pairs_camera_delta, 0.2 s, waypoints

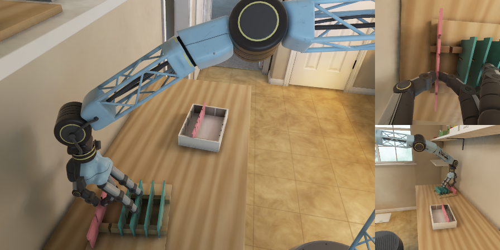R -258 221 831, 3 81 59, 100 0 -5, 0, tips 0 -12 174, 30 110 169, 0 10 177, -30 107 170. Base. Camera 757, 2 -80 -60

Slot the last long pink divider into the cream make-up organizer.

position x=+0 y=-20 z=-15 rotation rx=+0.0 ry=-0.2 rz=+0.4 thumb thumb_x=+0 thumb_y=+16 thumb_z=-8 index index_x=+0 index_y=-2 index_z=+1 middle middle_x=+0 middle_y=-25 middle_z=-14 ring ring_x=+0 ring_y=-8 ring_z=+5 | base forward=+0 left=+0 turn_left=+0.0
